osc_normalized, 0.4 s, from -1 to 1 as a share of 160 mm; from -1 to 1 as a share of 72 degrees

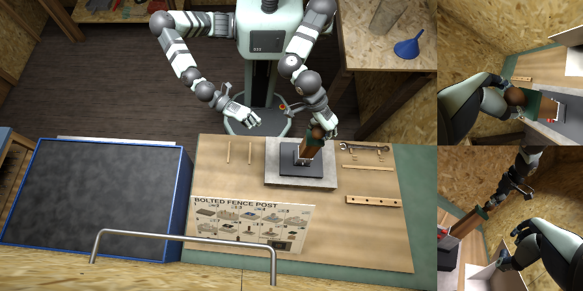R 562 -41 357, 31 53 -79, 39 69 61, 20, tips 14 17 90, 14 62 92, 5 36 62, -8 34 56. L 577 174 361, -1 0 -100, -57 -82 1, 35, tips 13 -16 105, 20 -63 105, 5 -63 105, -8 -34 54. Base. Camera 960 -53 1136, -38 -12 -92, -10 99 -9

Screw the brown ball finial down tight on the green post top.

[-0.002, 0.001, 0.001, 0.000, 0.000, 0.000, 0.51, 0.000, 0.000, 0.000, 0.000, 0.000, 0.000, 0.000, 0.000, 0.000, 0.000, 0.000, 0.000, 0.001, 0.006, 0.000, 0.001, -0.001, -0.452, 0.49, -0.013, 0.119, 0.060, 0.008, -0.050, 0.018, 0.008, -0.048, 0.028, 0.000, 0.000, -0.010, 0.000, 0.000, 0.000]
